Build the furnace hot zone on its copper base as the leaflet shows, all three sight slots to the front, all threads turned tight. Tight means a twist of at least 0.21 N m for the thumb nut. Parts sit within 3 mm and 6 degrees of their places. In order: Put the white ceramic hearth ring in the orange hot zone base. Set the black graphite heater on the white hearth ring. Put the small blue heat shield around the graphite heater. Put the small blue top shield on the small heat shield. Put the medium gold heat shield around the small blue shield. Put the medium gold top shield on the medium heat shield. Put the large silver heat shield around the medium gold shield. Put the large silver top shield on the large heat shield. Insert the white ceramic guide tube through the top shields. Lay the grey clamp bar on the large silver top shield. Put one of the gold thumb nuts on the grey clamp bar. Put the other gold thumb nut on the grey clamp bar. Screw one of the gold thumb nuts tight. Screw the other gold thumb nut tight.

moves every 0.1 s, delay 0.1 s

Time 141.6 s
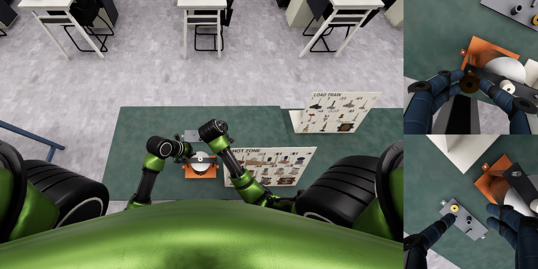C566 R518687330500600499433499426046t500468646i512531647m488531647e554653249 L478686302500600500596500529021t500519645i512482647m488481646e434647217 E500566

R496539541500524499500
R496548536501524500500
R497554530501522500500
R498556526501519500500
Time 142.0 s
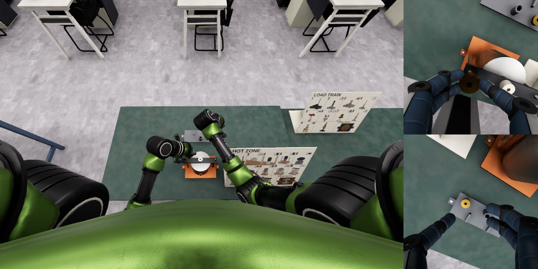C566 R517703343500600499415500447046t500468646i512531647m488531647e547651261 L479686302500600500596500529021t500519645i512482647m488481646e434647217 E500566

R499552520501515500500
R499546513501512500500
R500536507
R500526503501504500500
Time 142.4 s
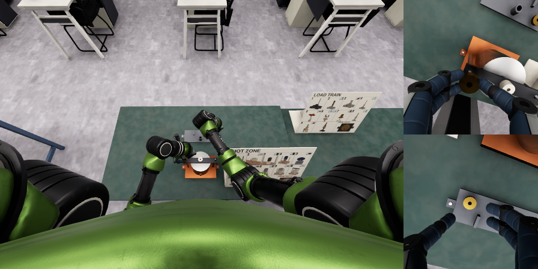C566 R516719349500600499408500461046t500468646i512531647m488531647e543649269 L479686302500600500596500529021t500519645i512482647m488481646e434647216 E500566

R501515500
hold
hold
R500500499
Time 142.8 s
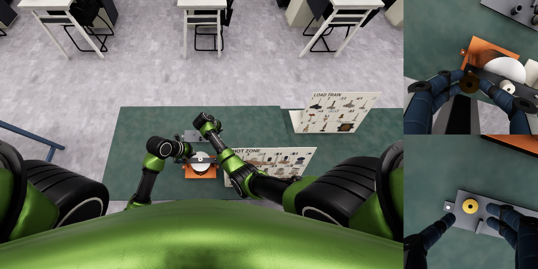C566 R516723350500600500407500462046t500468646i512531647m488531647e542649270 L478686302500600500596500529021t500519645i512482647m488481646e434647217 E500566

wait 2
R501506499
R503514499500500501500
R503521499
R503524500 Lt500488496i500513495
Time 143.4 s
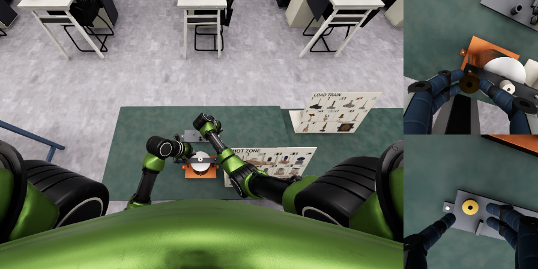C566 R517726350500600500408500462046t500468646i512531647m488531647e542649270 L479686302500600500596500529021t500519645i512482647m488481646e434647217 E500566

R502522500
R501517499
R501510499
R500504499
